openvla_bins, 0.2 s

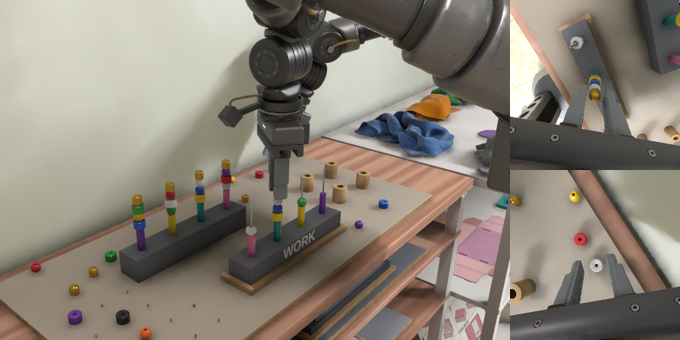R 41 -38 1281, -37 91 16, -48 -34 81, 33. L 37 29 879, -1 92 39, -22 -38 90, 23. Base. Camera 521, 0 -92 -39

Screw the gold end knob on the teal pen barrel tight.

128 128 128 128 128 128 76 128 128 128 128 52 96 54 128 128 128
